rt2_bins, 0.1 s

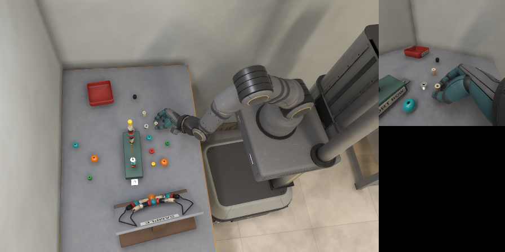R 468 -103 772, 67 0 -74, 0 -100 0, 6, tips 14 26 105, 14 51 105, 6 37 52. Base. Camera 603 432 1959, -19 -38 -90, -97 22 11

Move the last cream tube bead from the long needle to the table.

0 128 128 132 128 128 128 214 127 124 128 127 133 128 128 127 131 128 128 128
